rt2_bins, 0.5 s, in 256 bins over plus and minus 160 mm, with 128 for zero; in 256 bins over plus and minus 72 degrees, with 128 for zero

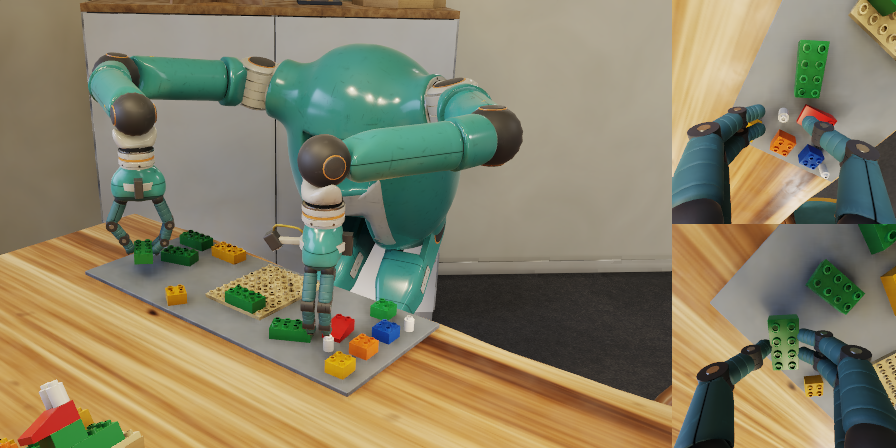R 576 -164 69, 0 -1 -100, -69 72 -1, 26, tips 0 -21 145, 12 22 147, -12 22 147. L 636 235 64, 0 0 -100, -94 -33 0, 40, tips 0 29 145, 12 -29 146, -12 -29 146. Base. Camera 1433 666 552, -83 -43 -36, -47 88 3

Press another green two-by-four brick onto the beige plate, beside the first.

0 115 215 130 128 128 85 232 128 128 128 128 128 128 128 128 128 128 128 128 128 128 128 173 128 128 128 128 128 128 128 128 128 128 128 128
